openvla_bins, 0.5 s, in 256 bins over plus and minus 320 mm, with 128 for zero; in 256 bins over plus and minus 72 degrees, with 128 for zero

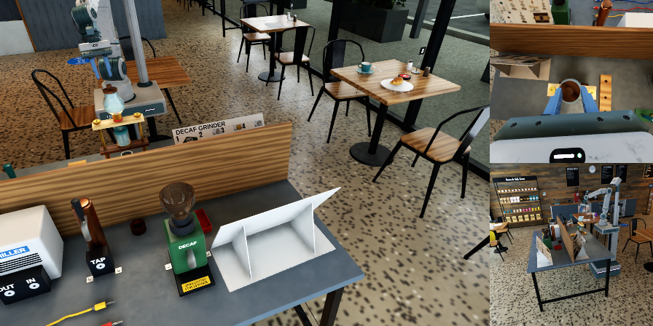R -553 -347 1264, 25 95 19, -86 30 -41, 35. Base. Camera 949, -1 -81 -58

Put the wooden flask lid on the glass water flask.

97 108 118 128 128 128 82 128 128 128
